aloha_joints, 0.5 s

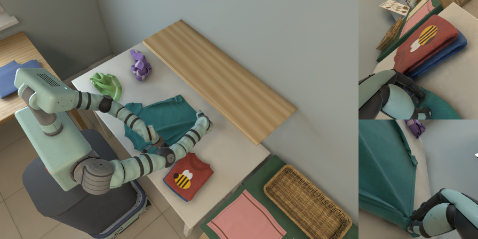R joints 61 22 -30 32 96 -51 -63, 691 -163 21, 31 0 -95, 45 88 15, 0, tips 12 30 106, 19 41 105, 3 42 107. L joints 59 -1 -68 74 51 -66 42, 397 -208 15, 0 -1 -100, -50 87 -1, 17, tips 12 -24 104, 17 -54 105, 3 -53 105. Torso joints 253. Base. Camera 101 -643 1276, 34 39 -86, 76 -65 0
[1.034, -0.019, -1.180, 1.296, 0.887, -1.148, 0.740, 0.21, 0.012, -0.024, 0.104, 0.017, -0.054, 0.105, 0.003, -0.053, 0.105, 1.070, 0.389, -0.529, 0.563, 1.672, -0.897, -1.093, 0.00, 0.012, 0.030, 0.106, 0.019, 0.041, 0.105, 0.003, 0.042, 0.107, 0.253, 0.000, 0.000, 0.000]

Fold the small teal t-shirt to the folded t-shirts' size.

[1.026, -0.010, -1.184, 1.307, 0.888, -1.157, 0.743, 0.01, 0.013, -0.031, 0.104, 0.017, -0.043, 0.105, 0.003, -0.044, 0.105, 1.072, 0.388, -0.529, 0.560, 1.673, -0.897, -1.095, 0.00, 0.018, 0.070, 0.082, 0.013, 0.015, 0.089, 0.005, 0.026, 0.097, 0.252, 0.000, 0.000, 0.000]
